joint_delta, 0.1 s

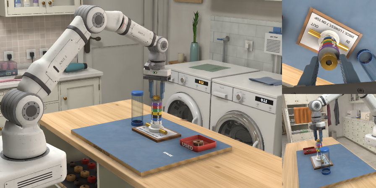R joints 0 41 74 0 65 -23, 700 0 194, -1 0 -100, -39 92 0, 37. Torso joints 575. Camera -637 -1317 683, 66 70 -25, 73 -69 1

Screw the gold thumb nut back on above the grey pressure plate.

R500500500498499201500
